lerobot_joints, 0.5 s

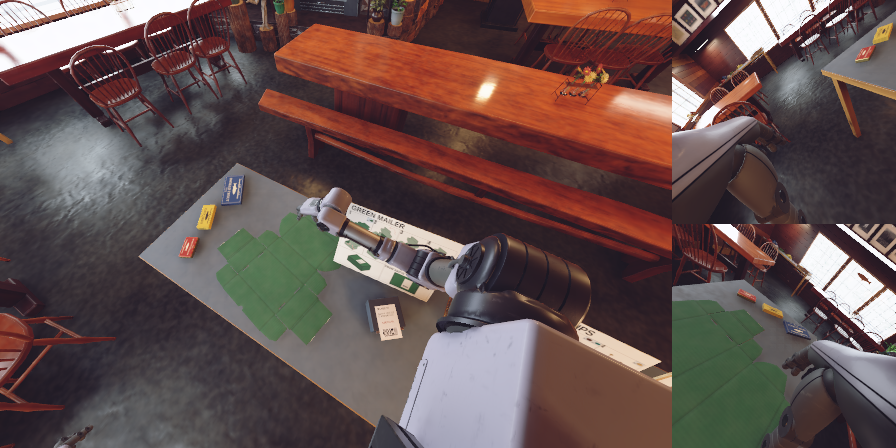R joints 0 21 99 19 -62 4, 489 -385 992, 0 0 -100, 100 0 0, 96, tips 15 -12 123, 26 105 124, 5 106 125, -16 106 122, -40 102 103. L joints 21 20 76 22 -61 -6, 593 425 1007, 0 0 -100, -100 0 0, 96, tips 15 12 123, 26 -105 124, 5 -106 125, -16 -106 122, -40 -102 103. Torso joints 662. Base. Head -60 61. Camera 193 -57 1758, 24 -42 -87, -87 -50 0
{"right_j1.pos": 0.3, "right_j2.pos": 20.7, "right_j3.pos": 99.5, "right_j4.pos": 18.7, "right_j5.pos": -62.2, "right_j6.pos": 3.8, "right_grip.pos": 100, "right_thumb_x.pos": 15.0, "right_thumb_y.pos": -12.0, "right_thumb_z.pos": 123.1, "right_index_x.pos": 25.9, "right_index_y.pos": 105.4, "right_index_z.pos": 124.5, "right_middle_x.pos": 5.0, "right_middle_y.pos": 106.3, "right_middle_z.pos": 125.3, "right_ring_x.pos": -16.1, "right_ring_y.pos": 106.2, "right_ring_z.pos": 121.8, "right_little_x.pos": -39.7, "right_little_y.pos": 102.0, "right_little_z.pos": 103.2, "left_j1.pos": 21.2, "left_j2.pos": 20.0, "left_j3.pos": 75.5, "left_j4.pos": 22.2, "left_j5.pos": -60.7, "left_j6.pos": -5.6, "left_grip.pos": 100, "left_thumb_x.pos": 15.0, "left_thumb_y.pos": 12.0, "left_thumb_z.pos": 123.1, "left_index_x.pos": 25.9, "left_index_y.pos": -105.4, "left_index_z.pos": 124.4, "left_middle_x.pos": 5.0, "left_middle_y.pos": -106.2, "left_middle_z.pos": 125.3, "left_ring_x.pos": -16.1, "left_ring_y.pos": -106.3, "left_ring_z.pos": 121.7, "left_little_x.pos": -39.7, "left_little_y.pos": -102.0, "left_little_z.pos": 103.2, "t1.pos": 662.2, "forward.pos": 0.0, "left.pos": 0.0, "turn_left.pos": 0.0, "pan.pos": -60.1, "tilt.pos": 61.0}

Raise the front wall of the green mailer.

{"right_j1.pos": -6.1, "right_j2.pos": 18.5, "right_j3.pos": 105.6, "right_j4.pos": 15.7, "right_j5.pos": -63.1, "right_j6.pos": 3.7, "right_grip.pos": 100, "right_thumb_x.pos": 15.0, "right_thumb_y.pos": -12.0, "right_thumb_z.pos": 123.1, "right_index_x.pos": 25.9, "right_index_y.pos": 105.4, "right_index_z.pos": 124.5, "right_middle_x.pos": 5.0, "right_middle_y.pos": 106.3, "right_middle_z.pos": 125.3, "right_ring_x.pos": -16.1, "right_ring_y.pos": 106.2, "right_ring_z.pos": 121.8, "right_little_x.pos": -39.7, "right_little_y.pos": 102.0, "right_little_z.pos": 103.2, "left_j1.pos": 17.4, "left_j2.pos": 17.2, "left_j3.pos": 80.8, "left_j4.pos": 22.2, "left_j5.pos": -63.2, "left_j6.pos": -11.4, "left_grip.pos": 100, "left_thumb_x.pos": 15.0, "left_thumb_y.pos": 12.0, "left_thumb_z.pos": 123.1, "left_index_x.pos": 25.9, "left_index_y.pos": -105.4, "left_index_z.pos": 124.4, "left_middle_x.pos": 5.0, "left_middle_y.pos": -106.2, "left_middle_z.pos": 125.3, "left_ring_x.pos": -16.1, "left_ring_y.pos": -106.3, "left_ring_z.pos": 121.7, "left_little_x.pos": -39.7, "left_little_y.pos": -102.0, "left_little_z.pos": 103.2, "t1.pos": 662.2, "forward.pos": 0.0, "left.pos": 0.0, "turn_left.pos": 0.0, "pan.pos": -60.1, "tilt.pos": 61.0}
